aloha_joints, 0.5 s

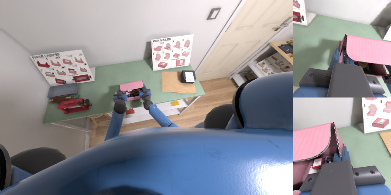R joints -25 -7 86 -78 -25 85, 566 -89 908, 97 0 -26, -1 -100 -1, 6. L joints -23 -13 108 -31 -41 35, 529 105 948, 87 -1 -49, -2 -100 -1, 18. Torso joints 764. Base. Camera 90 -14 1668, 42 -10 -90, -22 -97 0
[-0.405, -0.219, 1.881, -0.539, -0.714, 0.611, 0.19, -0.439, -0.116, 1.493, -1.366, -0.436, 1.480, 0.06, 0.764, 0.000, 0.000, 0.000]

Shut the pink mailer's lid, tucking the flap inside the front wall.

[-0.277, -0.330, 2.103, -0.316, -0.763, 0.315, 0.19, -0.438, -0.114, 1.491, -1.360, -0.436, 1.475, 0.00, 0.764, 0.000, 0.000, 0.000]
